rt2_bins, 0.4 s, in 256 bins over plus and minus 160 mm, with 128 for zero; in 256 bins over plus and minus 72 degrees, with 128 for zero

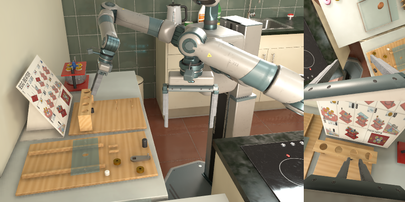R 591 -182 124, 40 -7 -92, -16 -99 0, 34. L 414 475 263, 0 0 -100, 91 -42 0, 128. Base. Camera 807 1164 743, -33 -83 -46, -93 37 -1

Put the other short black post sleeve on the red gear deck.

0 127 134 88 128 127 128 188 128 128 128 128 128 128 0 128 128 128
